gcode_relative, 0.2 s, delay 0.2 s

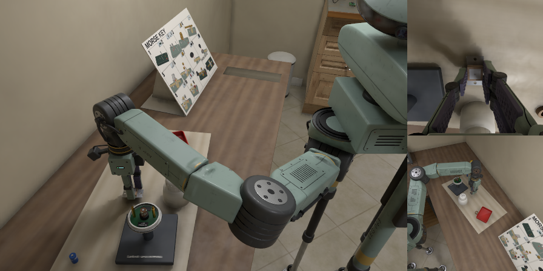R 743 47 47, 0 0 -100, -1 -100 0, 24. Base. Camera 553 578 664, 0 -77 -63, -100 0 0

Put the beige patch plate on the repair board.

G91 G1 X-0.2 Y0.1 Z-3.1 A0.0 B0.0 C0.0 S15.8
